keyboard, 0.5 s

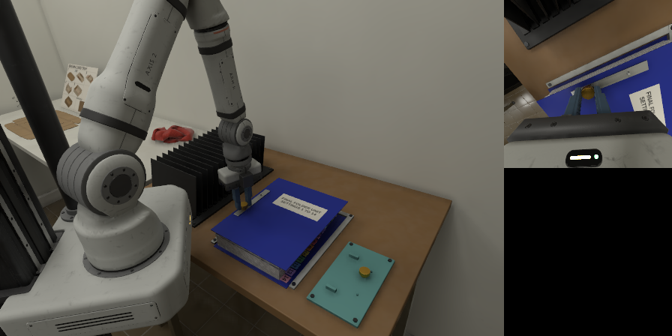R -68 532 742, -1 100 -1, 86 1 50, 23. Base. Camera 609, -4 49 87, 100 8 0

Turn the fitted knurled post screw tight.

> k1 e50 l1 x23
